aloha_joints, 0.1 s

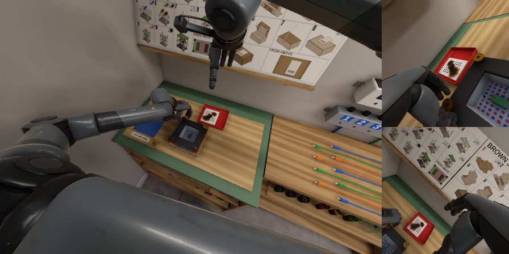R joints 96 44 -62 101 -111 94 -106, 503 50 453, 0 0 -100, 100 0 0, 96, tips 17 -13 122, 29 106 123, 6 107 125, -18 107 121. L joints 28 59 -53 107 46 -42 22, 562 185 105, -2 0 -100, -83 55 1, 35, tips 17 -21 123, 26 -72 125, 6 -72 124, -13 -40 66. Torso joints 769. Base. Head 16 56. Camera 119 20 712, 54 15 -83, 28 -96 0
[0.487, 1.037, -0.933, 1.863, 0.799, -0.733, 0.379, 0.36, 0.017, -0.021, 0.123, 0.026, -0.072, 0.125, 0.006, -0.072, 0.124, -0.013, -0.040, 0.066, 1.670, 0.763, -1.076, 1.756, -1.936, 1.634, -1.842, 1.00, 0.017, -0.013, 0.122, 0.029, 0.106, 0.123, 0.006, 0.107, 0.125, -0.018, 0.107, 0.121, 0.769, 0.000, 0.000, 0.000, 0.279, 0.977]

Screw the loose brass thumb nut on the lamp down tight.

[0.358, 0.889, -0.839, 1.883, 0.361, -0.982, 0.907, 0.36, 0.016, -0.020, 0.123, 0.026, -0.072, 0.125, 0.006, -0.072, 0.124, -0.013, -0.040, 0.067, 1.668, 0.765, -1.076, 1.757, -1.937, 1.633, -1.843, 1.00, 0.017, -0.013, 0.122, 0.029, 0.106, 0.124, 0.006, 0.107, 0.125, -0.018, 0.107, 0.121, 0.769, 0.000, 0.000, 0.000, 0.280, 0.977]
